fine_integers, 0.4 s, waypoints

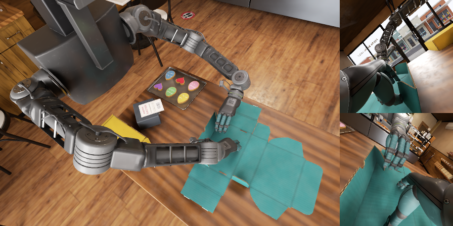R 578 92 16, 1 2 -100, 26 96 2, 96, tips 15 -12 123, 21 106 124, 4 107 125, -13 107 122. L 509 175 59, 10 -53 -84, -15 83 -54, 38, tips 15 -20 124, 21 -74 125, 4 -74 125, -12 -75 122. Base. Camera 698 -239 839, -45 36 -82, 77 63 -14
57757,9224,1563,4173,31036,260,9600,1526,-1242,12295,2105,10590,12414,422,10653,12507,-1259,10710,12187,50870,17537,5874,-2679,29508,-8559,3845,1474,-2037,12376,2094,-7372,12530,416,-7392,12544,-1244,-7464,12178,0,0,0

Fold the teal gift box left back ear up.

57382,8821,68,4269,31203,-656,9600,1551,-1265,12366,2110,10620,12395,-46,10629,12715,-1250,10628,12127,52374,23759,7292,-2682,28940,-9976,3925,1511,-1949,12479,2091,-7390,12532,414,-7377,12540,-1244,-7448,12174,-1,1,-3
